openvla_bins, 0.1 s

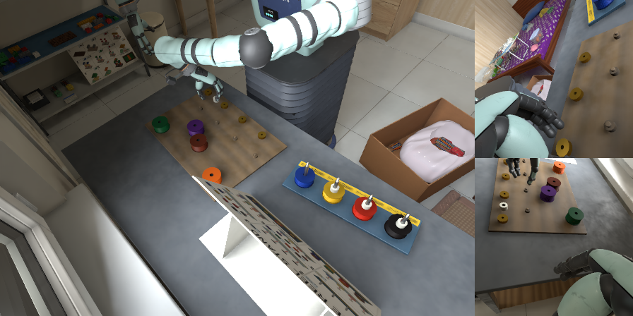R -320 -440 1112, 36 26 89, 5 95 -29, 81, tips 13 -10 103, 18 89 104, 3 90 105. L -92 -208 1006, 7 61 79, -100 4 6, 32, tips 13 -17 104, 21 -62 106, 5 -61 105. Base. Camera 1500, -7 -60 -80

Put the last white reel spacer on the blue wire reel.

128 128 128 128 128 128 255 128 128 128 128 128 128 128 128 128 130 116 140 127 124 123 101 128 128 128 128 128 128 128 128 128 128 128 128
